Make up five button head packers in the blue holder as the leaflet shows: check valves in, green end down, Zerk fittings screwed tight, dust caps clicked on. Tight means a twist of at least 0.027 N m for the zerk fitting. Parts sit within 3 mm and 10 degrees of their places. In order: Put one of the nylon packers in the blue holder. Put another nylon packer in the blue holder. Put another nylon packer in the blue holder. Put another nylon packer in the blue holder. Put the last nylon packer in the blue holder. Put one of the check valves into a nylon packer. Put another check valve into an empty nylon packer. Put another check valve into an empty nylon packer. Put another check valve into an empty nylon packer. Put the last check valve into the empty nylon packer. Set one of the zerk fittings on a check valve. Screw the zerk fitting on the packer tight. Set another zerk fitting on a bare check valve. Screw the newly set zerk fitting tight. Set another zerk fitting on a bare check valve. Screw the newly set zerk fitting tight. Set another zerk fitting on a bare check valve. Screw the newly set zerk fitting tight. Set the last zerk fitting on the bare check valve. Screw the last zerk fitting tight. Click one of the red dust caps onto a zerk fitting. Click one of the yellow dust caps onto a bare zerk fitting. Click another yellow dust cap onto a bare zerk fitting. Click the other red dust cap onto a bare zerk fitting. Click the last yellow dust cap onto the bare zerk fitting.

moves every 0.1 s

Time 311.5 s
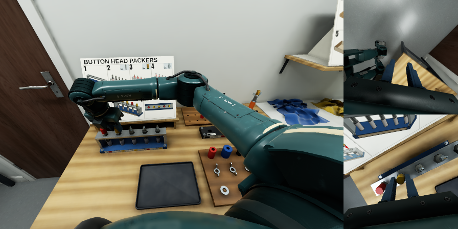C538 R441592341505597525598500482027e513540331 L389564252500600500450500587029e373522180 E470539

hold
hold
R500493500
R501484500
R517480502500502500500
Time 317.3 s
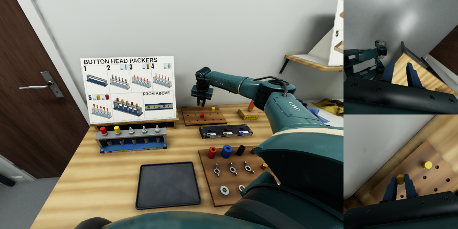C538 R543605407511597523590501456020e577545331 L389564252500600500450500587029e373522180 E470539

R484476461e523486490
R478485449
R472488445
R466485446
R461483451
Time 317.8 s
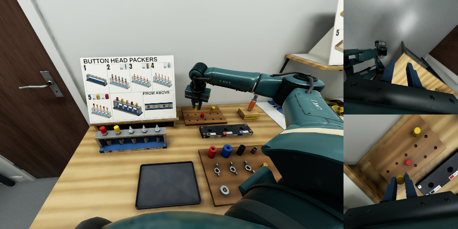C538 R530594381511596524590500457020e586540326 L389563252500600500450500587029e373522180 E470539

R458482455
R454481459
R451480462500500500500
R450482465
R447484468
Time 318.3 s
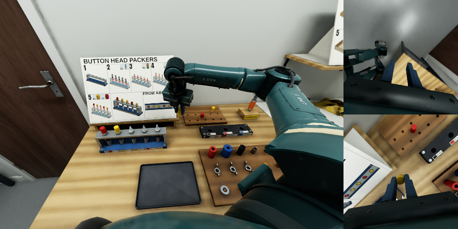C538 R505583359512596524590500457020e572538333 L389563252500600500450500587029e373522180 E470539

R444488470e448493514
R443493473500500501500e447483509
R441498477e444484505 Le500500500
R441500481
R445502484
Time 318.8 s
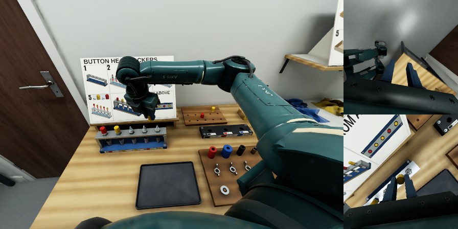C538 R473580345511597523590500457020e542532338 L389563252500600500450500587029e373522180 E470539

R450505488501500500500
R461504492
R473503495
R487502498
hold
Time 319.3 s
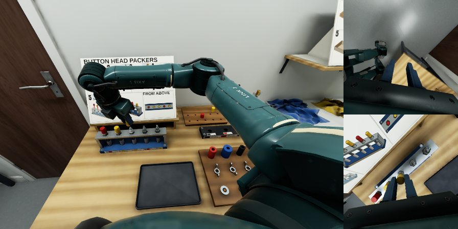C538 R455582341512597523590499456020e523533335 L389564252500600500450500587029e373522180 E470539

hold
hold
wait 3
R501500501
hold
hold
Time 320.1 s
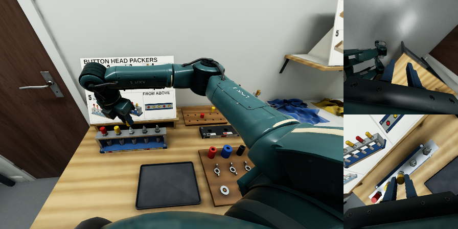C538 R455582341511597523590500456020e523533335 L389564252500600500450500587029e373522180 E470539

hold
R499507501
R499513502
R500516501
R500516500
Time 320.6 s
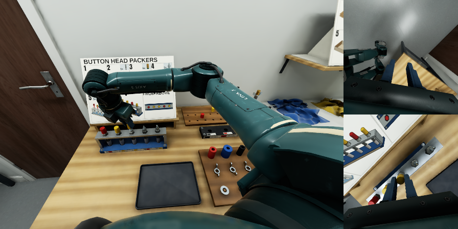C538 R455588342511597523590500456020e523535335 L389564252500600500450500587029e373522180 E470539

R500514500
R500510500
R500507500
R500507500
hold
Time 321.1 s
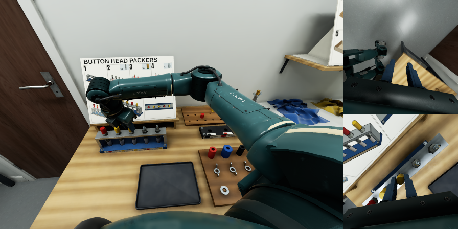C538 R454592342511597524590500456020e523538335 L389564252500600500450500587029e373522180 E470539

hold
R500500500
hold
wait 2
R500500500500500500514
R500500500500500500507
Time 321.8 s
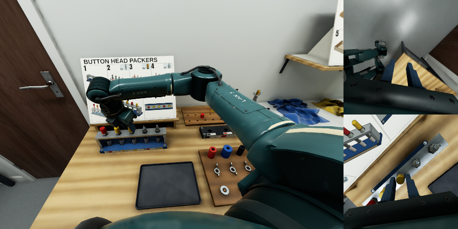C538 R455592342511597523590500456030e523538335 L389564252500600500450500587029e373522180 E470539

hold
R500493500
R501484500
R517480502499502501500
R537481505497503502500
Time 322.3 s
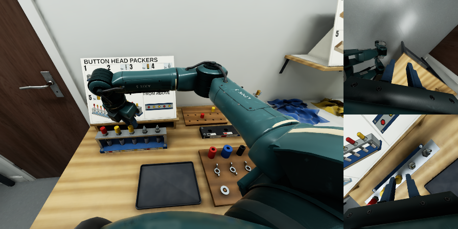C538 R460585343511597522589500455027e527535336 L389564252500600500450500587029e373522180 E470539

R552489509496504502500
R559496511495504502500
R561499513495504502500
R562500517496505501500
R559506519496505501500
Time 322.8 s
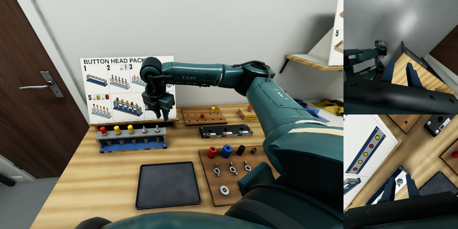C538 R492583350508599515585501448027e559535337 L389564252500600500450500587029e373522180 E470539

R558512521495504502500
R557516525495504502500
R554517527496504502500
R552518531496505502500
R549517534496505502500
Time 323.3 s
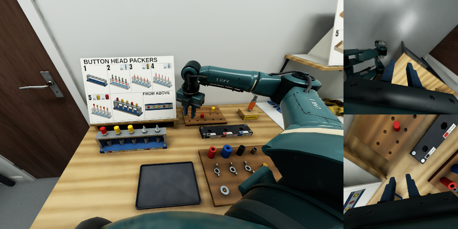C538 R522592365504600506581500441027e584539327 L389564252500600500450500587029e373522180 E470539

R546516539497504502500
R541514544497504502500
R534514544497504502500
R528515542498504502500
R518518529e489502507
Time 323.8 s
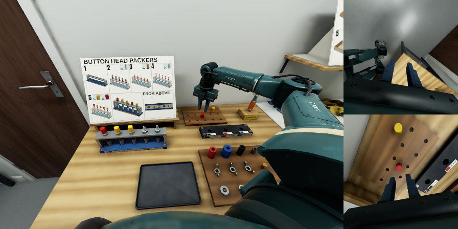C538 R541601387500600500576500435027e586542326 L389564252500600500450500587029e373522180 E470539

R508519513500501500500
R501512504
R499505501
hold
R500500500
hold
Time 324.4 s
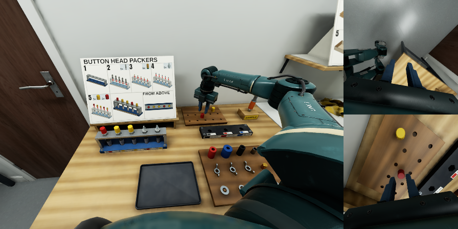C538 R542605389500600500576500435027e584543327 L389563252500600500450500587029e373522180 E470539

R501504500
R501510500
R501512500
R500512499
R500511499
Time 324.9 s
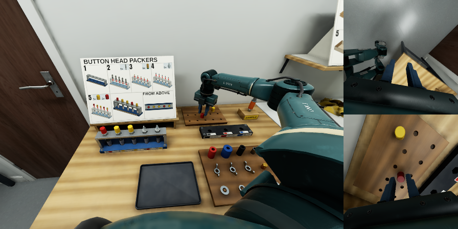C538 R543610389500600500576500435027e584544327 L389563252500600500450500587029e373522180 E470539

R500510500
R500507500
hold
hold
R500500500500500500483
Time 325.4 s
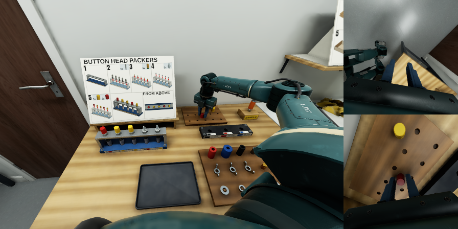C538 R543613389500600500576500435027e584545327 L389563252500600500450500587029e373522180 E470539

hold
hold
hold
hold
hold
R500489500
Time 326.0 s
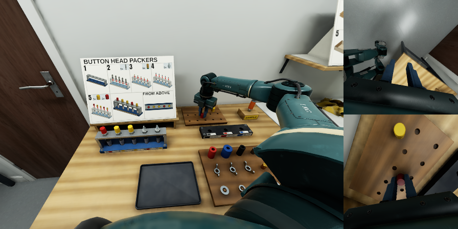C538 R543613389500600500576500435019e584545327 L389563252500600500450500587029e373522180 E470539

R498478499
R492469494
R484466486
R471469475
R460475466
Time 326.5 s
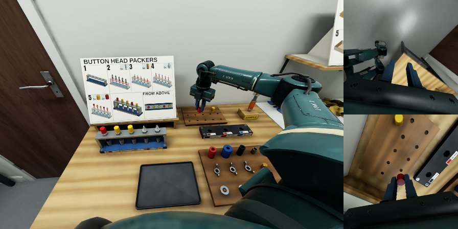C538 R533596381500600501576500435019e585541327 L389563252500600500450500587029e373522180 E470539

R454477463
R452478464
R452478466e482492510
R451478466500500501500e476491512
R450479467e471492512
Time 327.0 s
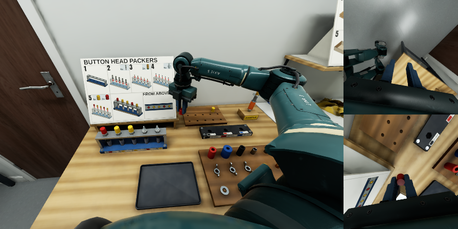C538 R507584362500600501576500435019e577538331 L389564252500600500450500587029e373522180 E470539

R449482469e465493513
R446490470e457494513
R445499472
R447504475
R452504479
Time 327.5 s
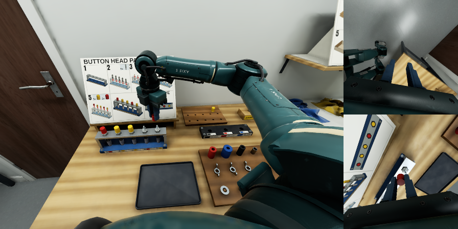C538 R478581346500600500576500435019e554535338 L389563252500600500450500587029e373522180 E470539

R464503485
R475502490501500500500
R487501495
hold
R500500500500500501500
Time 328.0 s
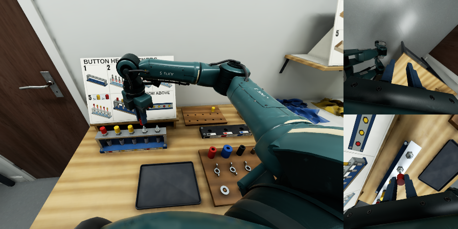C538 R468581343500600500576500435019e543535338 L389563252500600500450500587029e373522180 E470539

hold
R500501500
R501507501
R501513502
R500516502
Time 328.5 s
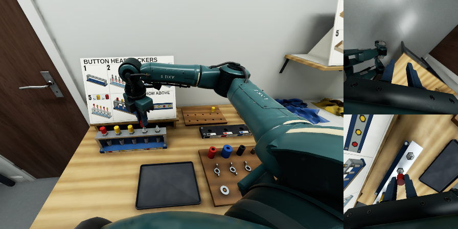C538 R468585343500600500576500435019e543537338 L389563252500600500450500587029e373522180 E470539

R500516501
R500513500
R500509500
R500508500
R500507500
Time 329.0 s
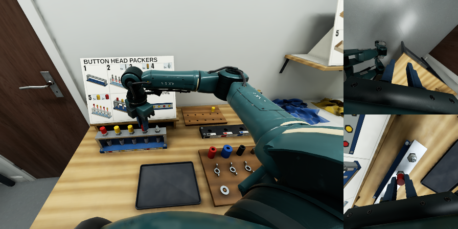C538 R468591343500600500576500435019e544540338 L389563252500600500450500587029e373522180 E470539

R500504500
R500502499
hold
hold
R500500500
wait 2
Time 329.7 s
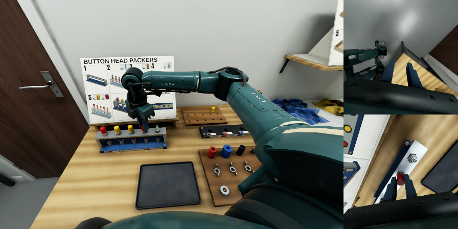C538 R469592343500600500576500435019e544540338 L389563252500600500450500587029e373522180 E470539

hold
R500500500500500500514
R500500500500500500507
hold
hold
R500497500
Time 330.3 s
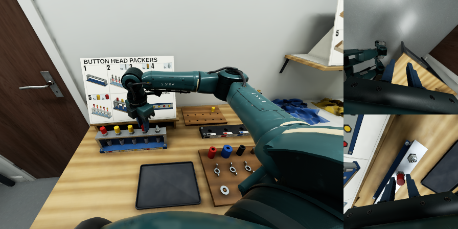C538 R469592343500600500576500435026e544540338 L389563252500600500450500587029e373522180 E470539

R500488500
R506481502
R522480510501502499500
R537484518501503499500
R548491524501504499500
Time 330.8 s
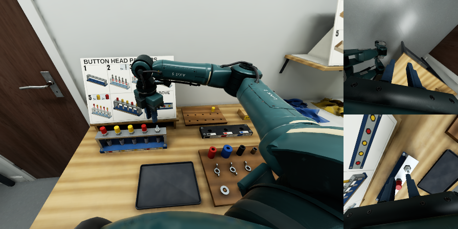C538 R480583349501600502574501433026e551536338 L389563252500600500450500587029e373522180 E470539

R553497527501504498500
R554499529501504498500
R552502530501504498500
R551507531501504498500
R551511532501504498500
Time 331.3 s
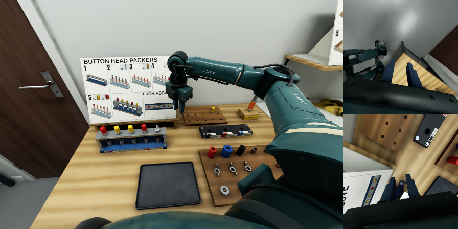C538 R506584363504600503569500427026e573537333 L389563252500600500450500587029e373522180 E470539

R550513532502504498500
R550513532502504498500
R549513534501504498500
R548513535501504498500
R548512536502504498500e508500496
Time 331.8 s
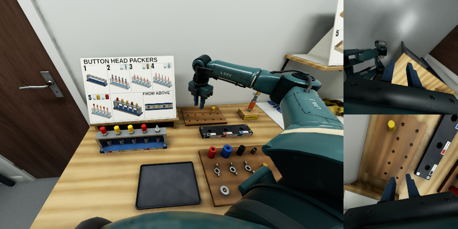C538 R536592384507600506562500422026e584539327 L389563252500600500450500587029e373522180 E470539

R547512536502504498500e504498498
R545511537502503498500
R542512536502503498500
R539514533501503498500
R529516526501502499500
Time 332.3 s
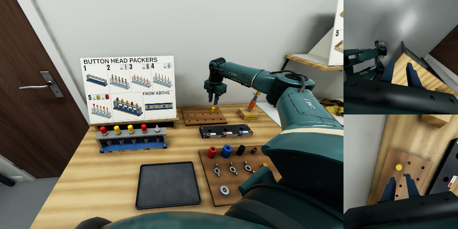C538 R560599402511599507557499418026e582540328 L389563252500600500450500587029e373522180 E470539

R515518515501501499500
R505516506
R500509502
R499502500501500500500
R499500500
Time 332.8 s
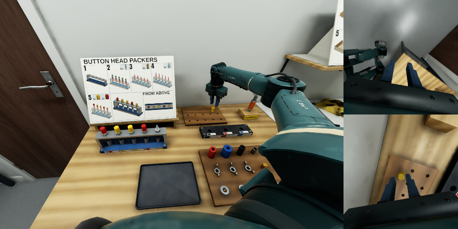C538 R563605405511599508557500418026e580543330 L389563252500600500450500587029e373522180 E470539

hold
R499503500
R499508499
R499512498
R499514498
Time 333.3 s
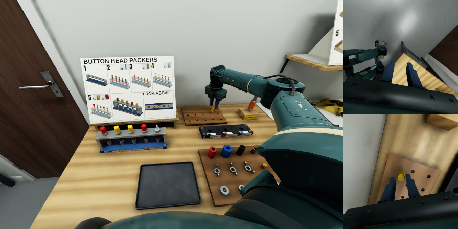C538 R562608404511599508557500418026e580544330 L389563252500600500450500587029e373522180 E470539

R500513499
R500512500
R500509501
hold
hold
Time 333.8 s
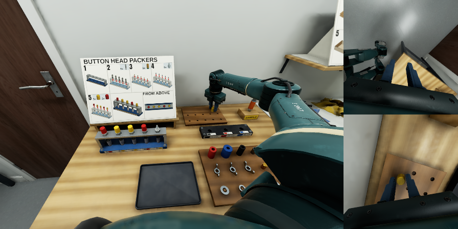C538 R562613404511599508557500418026e579546330 L389563252500600500450500587029e373522180 E470539

R500500500500500500484
hold
hold
hold
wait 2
R500490500
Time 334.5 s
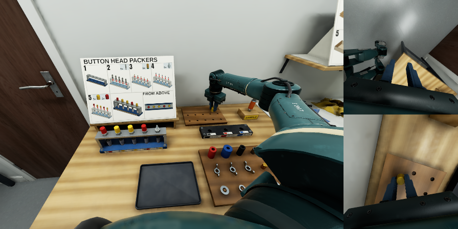C538 R562613405511599508557500418020e579546330 L389563252500600500450500587029e373522180 E470539

R498479499
R492470494500501500500
R483467486
R469471476
R458478469
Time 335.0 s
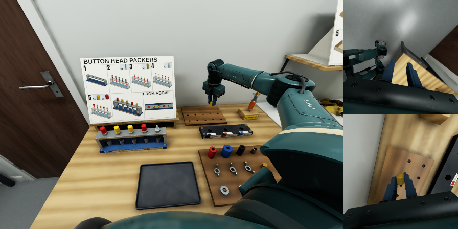C538 R554598398512599508556500417020e583541328 L389563252500600500450500587029e373522180 E470539

R453481465
R452482464500500501500
R452482464
R452482464e488493507
R451482464e483491509 Le500499500
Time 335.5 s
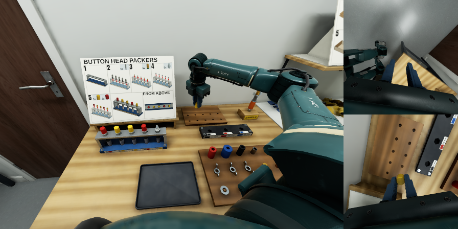C538 R529588379512599509556501417020e582538329 L389564252500600500450500587029e373522180 E470539

R451482464
R452483464
R451485463
R451492463
R451499464500500500500
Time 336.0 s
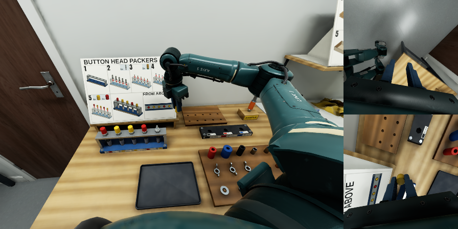C538 R505580361512599508557500418020e567535335 L389564252500600500450500587029e373522180 E470539

R455503467
R461504471e469497505
R470503477e475496503
R480501484e481501502
R490501492e491501501
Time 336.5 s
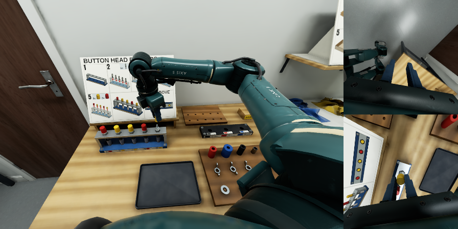C538 R483580345512599508556500417020e551534338 L389563252500600500450500587029e373522180 E470539

R497502498
hold
hold
R501506501
R501513501
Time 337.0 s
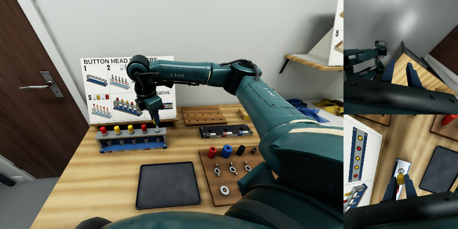C538 R482582344512599508557500417020e550535338 L389564252500600500450500587029e373522180 E470539

R501517501
R501517501
R501515500
R500511500
R500508500
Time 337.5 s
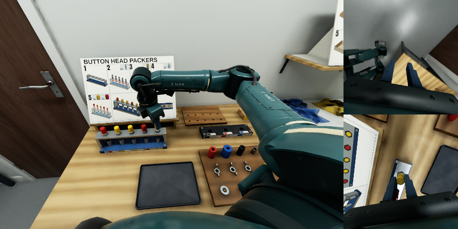C538 R482590344512599508556500417020e551539338 L389564252500600500450500587029e373522180 E470539

R500507500
R500504500
hold
hold
R500500500
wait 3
R500500500500500500515
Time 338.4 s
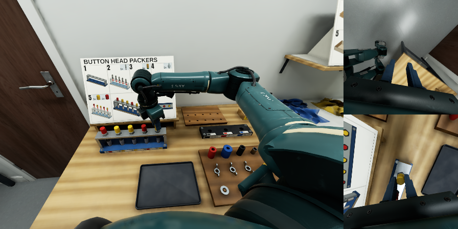C538 R482592344512599508556500417020e551539338 L389564252500600500450500587029e373522180 E470539

R500500500500500500507
hold
hold
hold
hold
R500497500
